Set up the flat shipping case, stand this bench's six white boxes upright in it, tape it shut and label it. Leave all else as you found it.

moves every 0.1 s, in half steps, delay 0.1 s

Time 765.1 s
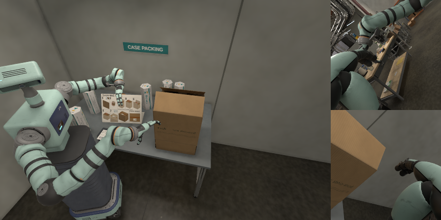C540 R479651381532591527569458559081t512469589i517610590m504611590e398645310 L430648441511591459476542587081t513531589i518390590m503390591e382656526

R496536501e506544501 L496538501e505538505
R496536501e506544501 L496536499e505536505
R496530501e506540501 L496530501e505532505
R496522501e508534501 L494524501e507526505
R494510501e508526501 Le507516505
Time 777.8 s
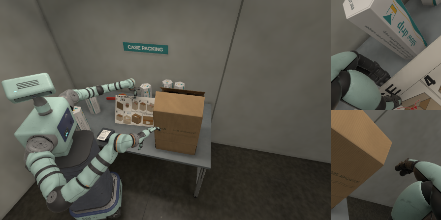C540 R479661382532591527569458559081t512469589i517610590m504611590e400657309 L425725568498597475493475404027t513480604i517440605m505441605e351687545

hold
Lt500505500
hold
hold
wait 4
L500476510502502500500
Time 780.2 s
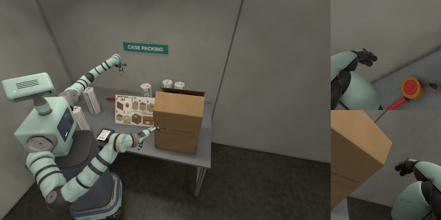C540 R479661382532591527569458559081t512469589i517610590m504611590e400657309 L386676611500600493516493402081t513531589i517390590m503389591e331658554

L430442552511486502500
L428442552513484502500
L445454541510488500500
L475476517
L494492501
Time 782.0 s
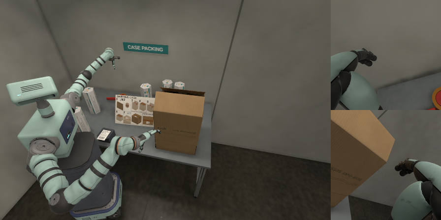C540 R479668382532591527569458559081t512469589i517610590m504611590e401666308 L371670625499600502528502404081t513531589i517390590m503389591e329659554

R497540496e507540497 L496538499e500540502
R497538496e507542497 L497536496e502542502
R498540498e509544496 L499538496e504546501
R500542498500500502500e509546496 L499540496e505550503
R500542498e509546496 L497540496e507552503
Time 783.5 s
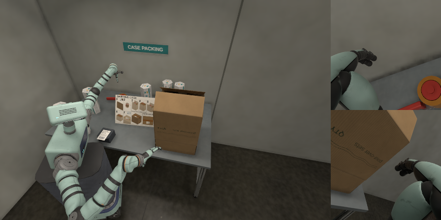C540 R480705382531591527570459559081t512469589i517610590m504611590e406702303 L371706625498600502528502404081t513531589i517390590m503389591e335705556

R497526496e507532497 L496526499e517544503
R495526497e509536496 L495528497500498500500e521548502
R496524499e512540498 L495526497e527552503
R498514498500500498500e508528499 L496514499500500500500e523538502
R495500497e502512498 L495502497e514520501
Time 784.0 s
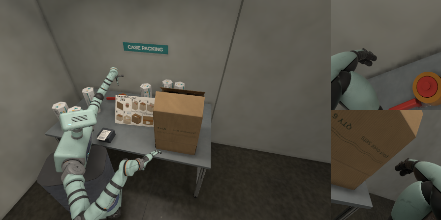C540 R480713382531591526570459559081t512469589i517610590m504611590e407710302 L371715625499600502528502404081t513531589i517390590m503389591e341718557

R491494498 L493496495500500500500
hold
L498500498500500500500
R502504498
hold
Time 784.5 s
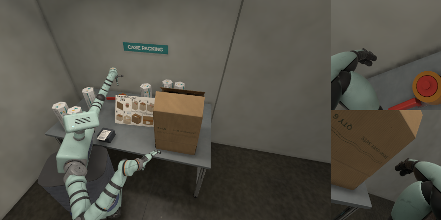C540 R479713382532591526570459559081t512469589i517610590m504611590e407710302 L370715625500600501528502404081t513531589i517390590m503389591e341719557

L498520509
L495554525
L493574538
L491580540
L491580540
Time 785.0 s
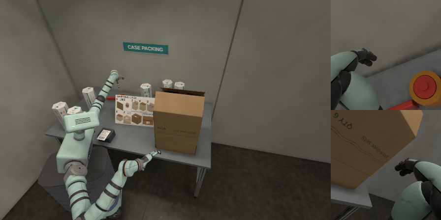C540 R479713382532591526570459559081t512469589i517610590m504611590e407710302 L369727631499600501528501404081t513531589i517390590m503389591e339725557

L491580540
L493580538
L493580538
L493578540
L493578540
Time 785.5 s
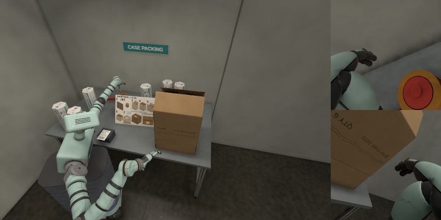C540 R479713382532591526570459559081t512469589i517610590m504611590e407710302 L367751643499600501528501404081t513531589i517390590m504389591e341729557

L493556528
L496522511
hold
hold
L498500498
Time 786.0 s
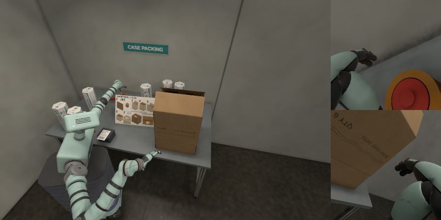C540 R479713382532591526570459559081t512469589i517610590m504611590e407710302 L366761648499600501528501404081t513531589i517390590m504389591e344729557

L498526498
L498550498
L498550498
L497540496
L497534496
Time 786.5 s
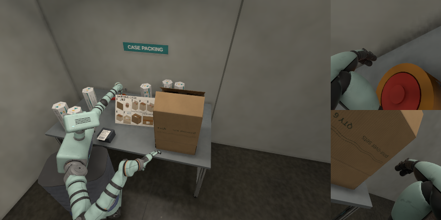C540 R479713382532591526570459559081t512469589i517610590m504611590e407710302 L366771648499600501528501404081t513531589i517390590m504389591e344734556

L499530496
L500518498
hold
hold
hold
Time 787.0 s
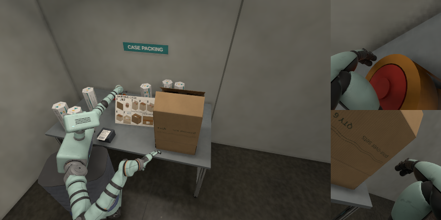C540 R479713382532591526570459559081t512469589i517610590m504611590e407710302 L366777648499600501528502404081t513531589i517390590m504389591e345736556

hold
Lt500498503i500504503m500503503
Lt500495504i500506504m500506504
Lt500496504i500506504m500506504
Lt500497503i500505504m500506504
Lt500498502m500505504
Li501503503m500504504
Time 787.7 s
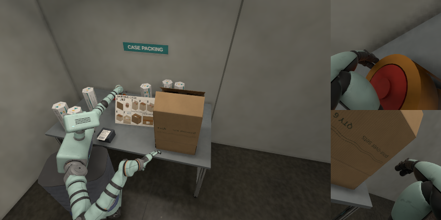C540 R479713382532591526570459559081t512469589i517610590m504611590e407710302 L366777648499600501528502404081t513527594i517397595m504396596e345736556

Lt500498501i500505503m500505503
Lt500497502i501500500m500505504
Lt500496502i500499499m500502500
Lt500496503m500500499
Lt500496503m500499499
Lt500496503
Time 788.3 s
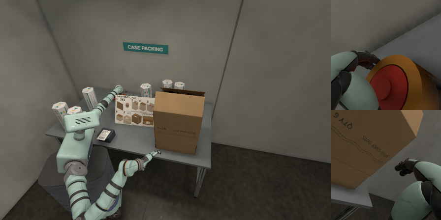C540 R479713382532591526570459559081t512469589i517610590m504611590e407710302 L366777648499600501528502404081t513521597i518397595m504400599e345736556

Lt500496502
hold
Lt500492502i500506503m500504501
Lt500481505i499513505m500509502
Lt501471507i499519507m500512503
Lt501472506
hold
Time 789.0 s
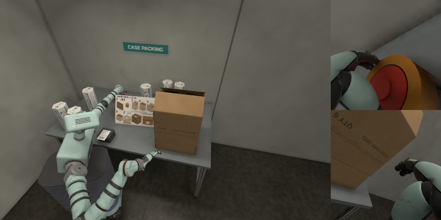C540 R479713382532591526570459559081t512469589i517610590m504611590e407710302 L366776648499600501528502404081t513515600i518401597m503401600e345736556

Lm500511502
hold
Lt500475505m501512502
hold
L497492496
L497464494
L498434490
L500422476
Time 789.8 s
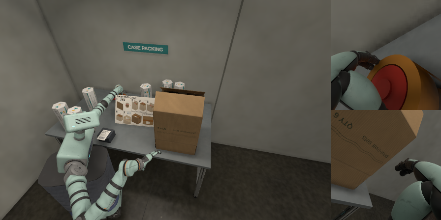C540 R479713382532591526570459559081t512469589i517610590m504611590e407710302 L366773648500600501528502404081t514514601i518400597m503401600e343735556

R497498494502500500500 L498424458
L498432447e456506494
L498442445t498475504e464508494
L497462464e483506495
Le500500498
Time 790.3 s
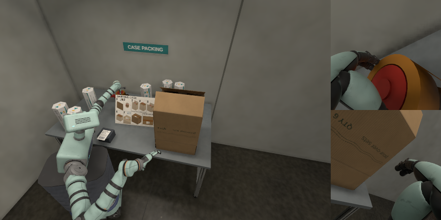C540 R479713382532591527570458559081t512469589i517610590m504611590e407710302 L366757638500600502528502404081t514514601i518400597m503401600e333736555

hold
L498494498500500500500
L497492496
hold
Lt501476505m501513503
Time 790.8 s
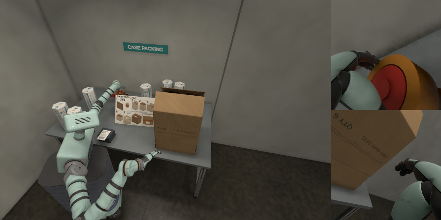C540 R479713382532591527570458559081t512469589i517610590m504611590e407710302 L366755636500600502528502404081t512514600i518400597m503401600e332737555

L496494489
L492494481
L493492485
L497492493
hold
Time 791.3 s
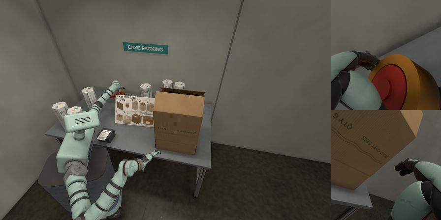C540 R479713382532591527570458559081t512469589i517610590m504611590e407710302 L365755634500600502528502404081t513514600i518401597m503402600e330739554

hold
hold
R497490496 L497486496
R495478495500500498500e500488502 L497476496e506484501
R493468495e496476503 L497466496500500498500e506472499
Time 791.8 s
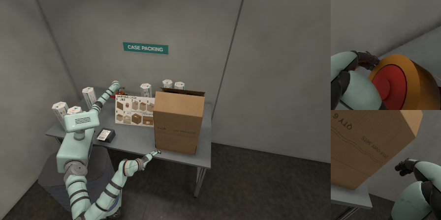C540 R479712382532591527570458559081t512469589i517610590m504611590e407709302 L365755634500600502528502404081t514514600i518401597m503402600e331738554

R493460495e495466505 L495456497e506462499
R495456497e497464507 L495454497t499475505i499514505m501512502e506460499
R497448496502500498500e500462510 L497446496e508458501
R500454498e499466508 L499450496e508460499
R499458496e499466508 L499452496e508458499
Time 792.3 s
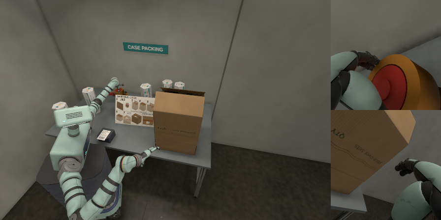C540 R478700382533590527569457559081t512469589i517610590m504611590e405698303 L365743634501600502528501404081t513514600i518401597m504402600e332727554

R497458496500500500500e498462509 L498454498e506456497
R497458496e498462509 L497454496e506456497
R497458496e498462509 L497452496e504456497
R497464496e497466507 L499458496e504458497
R499464496e498466509 L499458496e506460497
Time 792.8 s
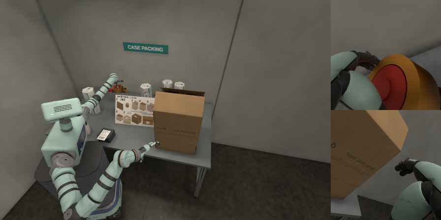C540 R478688382533590527569457559081t512469589i517610590m504611590e403687304 L365732634501600502528501404081t513514600i518401597m504402600e332715553

R500460498e498464509 L500454498e506458497
R499460496e498464509 L497456496e506460497
R497462496e498466509 L497458496e506460497
R497464496e497466507 L499458496e506458497
R499464496e498464509 L499458496e506458497
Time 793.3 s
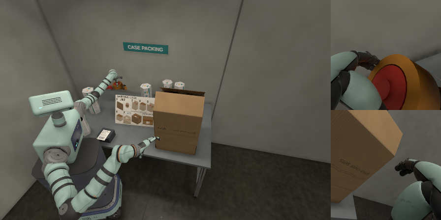C540 R478678382533590527569457559081t512469589i517610590m504611590e402677306 L365722634501600502528501404081t513514600i518401597m504402600e333704552

R499460496e498462509 L497454496e506456497
R499458496e498462509 L499452496e507454497
R497460496e498462509 L499452496e507454497
R497460496e498462509 L499454496e506456497
R499460496500500500500e499464508 L499456496e507458497
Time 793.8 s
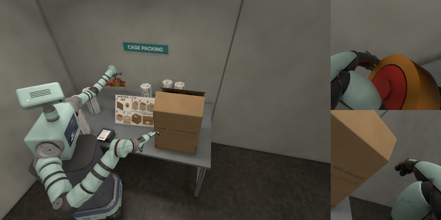C540 R478668382533590527569457559081t512469589i517610590m504611590e400666308 L365711634501600502528501404081t513514600i518401597m504402600e334692551

R499460496e499462508 L499454496e507458497
R499462496e499464508 L497456496e507458497
R499460496e499462508 L497456496e509456496
R499458496500500502500e499458508 L499452496500500502500e509452496
R499464496e499462508 L499454496e509456496
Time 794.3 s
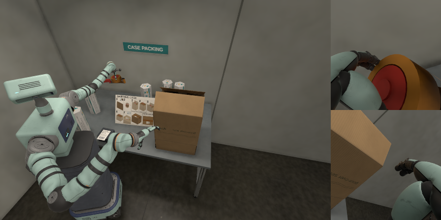C540 R479657382533591527569458559081t512469589i517610590m504611590e400655309 L365700634500600502528501404081t513514600i518401597m504402600e336680550

R499470496e499470506 L497464496e509464494
R499478496e499476504 L499472496e509470494
R499488496e499486504 L499482496e509484494
Le509498496
hold
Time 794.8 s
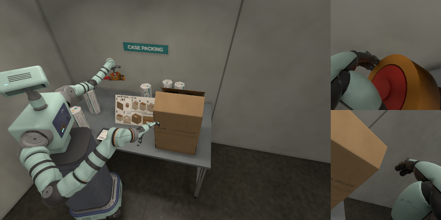C540 R479652382532591527569458559081t512469589i517610590m504611590e399650310 L365695634500600501528501404081t513514600i518401597m504402600e338675549

hold
hold
hold
L527486469500516500500
L558482442500530500500
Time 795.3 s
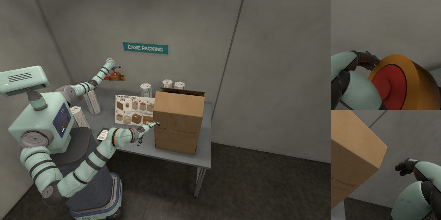C540 R479652382532591527569458559081t512469589i517610590m504611590e399650310 L366694633500600501527502404081t513514600i518401597m504402600e338677548

L571480432502536502500
L570482430500536500500
L566486429498534500500
L561488426498532500500e518530476
L556494420500526500500
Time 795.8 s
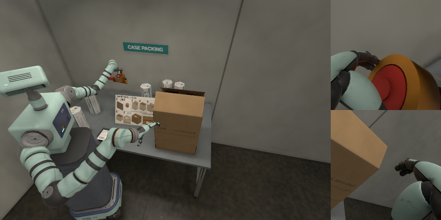C540 R479652382532591527569458559081t512469589i517610590m504611590e399650310 L385692615500600502494502400081t513514600i518401597m504402600e343688541

L549500416500522500500
L546504410498516500500
L541508405498512500500
L539512401498508500500
L534516398498506500500e528544442
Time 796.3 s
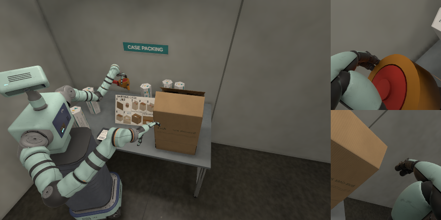C540 R479652382532591527569458559081t512469589i517610590m504611590e399650310 L398695592500600503478503402081t513514600i518401597m504402600e351700529

L532518396t501475505i498513504e524542441
R496496499 L530520399498504500500e526538434
L532520398498506500500e528534430
L534518398e526530430
L532518398498504502500
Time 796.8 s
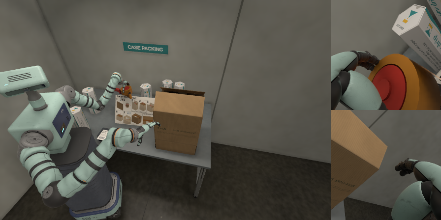C540 R479652382532591527569458559081t512469589i517610590m504611590e399650310 L407701564501600503474503404081t514514600i518401597m504402600e356711511

L532518396
L534518396498504500500
L532520398500504500500e507518440
L530520399500504500500t499475505e502514445
L530520401498504500500
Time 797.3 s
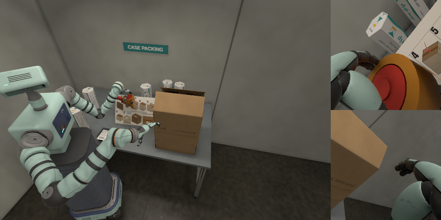C540 R479652381532591527569458559081t512469589i517610590m504611590e399650310 L417708536501600503471503404081t514514600i517401597m504402600e359717493

L532518400498504500500
L532518400498504500500
L530520401498506500500e503504451
L529522405e498502468
L525530416500504500500e495502483
